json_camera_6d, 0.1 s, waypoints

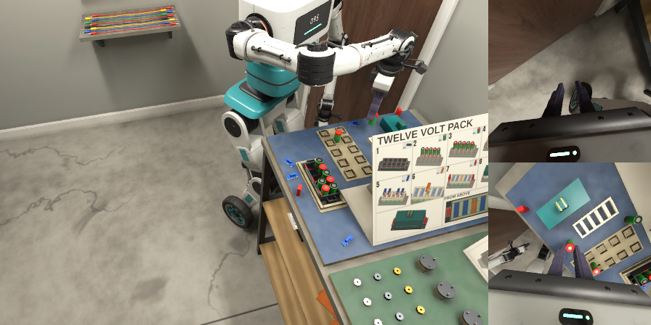R 431 -163 1110, 0 67 75, -50 65 -58, 21. L 418 -121 1865, 0 67 74, -13 73 -67, 30. Base. Camera 1672, 0 -67 -74
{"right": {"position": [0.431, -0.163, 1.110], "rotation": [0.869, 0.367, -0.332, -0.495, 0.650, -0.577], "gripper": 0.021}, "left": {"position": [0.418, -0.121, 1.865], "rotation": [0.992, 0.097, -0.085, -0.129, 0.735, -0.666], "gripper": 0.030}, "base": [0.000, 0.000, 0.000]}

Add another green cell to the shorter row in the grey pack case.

{"right": {"position": [0.379, -0.140, 1.058], "rotation": [0.865, 0.372, -0.337, -0.502, 0.639, -0.583], "gripper": 0.000}, "left": {"position": [0.418, -0.121, 1.864], "rotation": [0.992, 0.098, -0.084, -0.129, 0.740, -0.660], "gripper": 0.030}, "base": [0.000, 0.000, 0.000]}
